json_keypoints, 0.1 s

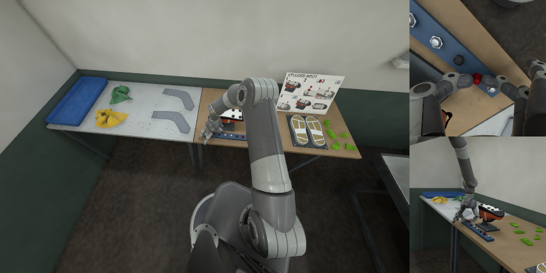R 515 375 31, 0 0 -100, -88 47 0, 12, tips 0 -20 157, 30 99 175, 0 16 159, -30 100 175. Camera 0 187 934, 44 23 -87, 45 -89 0
{"arm": {"points": [514.9, 375.6, 151.0, 529.3, 367.8, 31.0, 501.0, 382.9, 30.9], "thumb": [0.0, -19.7, 156.8], "index": [30.3, 99.2, 174.7], "middle": [0.0, 15.7, 159.0], "ring": [-30.3, 100.0, 174.5]}}

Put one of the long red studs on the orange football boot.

{"arm": {"points": [506.2, 371.1, 184.2, 515.1, 366.0, 64.3, 497.5, 375.5, 64.2], "thumb": [0.0, -3.6, 147.8], "index": [30.3, 97.3, 175.2], "middle": [0.0, -10.2, 141.0], "ring": [-30.3, 99.6, 174.8]}}
